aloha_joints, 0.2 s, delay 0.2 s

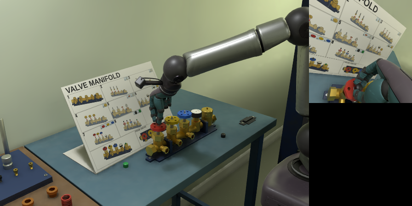R joints -43 16 -5 95 -38 57 82, 500 231 145, 0 0 -100, 90 -44 0, 9, tips 15 34 124, 24 58 126, 6 59 125, -10 42 56, -22 42 51. Torso joints 604. Base. Camera -217 966 632, 65 -65 -38, -71 -70 -1
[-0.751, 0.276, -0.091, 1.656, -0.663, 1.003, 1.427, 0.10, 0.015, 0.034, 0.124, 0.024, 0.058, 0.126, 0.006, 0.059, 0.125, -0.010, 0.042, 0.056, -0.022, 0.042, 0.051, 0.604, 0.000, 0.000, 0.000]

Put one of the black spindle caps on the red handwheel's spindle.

[-0.750, 0.281, -0.093, 1.664, -0.668, 0.990, 1.435, 0.00, 0.016, 0.046, 0.121, 0.022, 0.052, 0.124, 0.006, 0.054, 0.123, -0.010, 0.043, 0.056, -0.021, 0.042, 0.051, 0.604, 0.000, 0.000, 0.000]
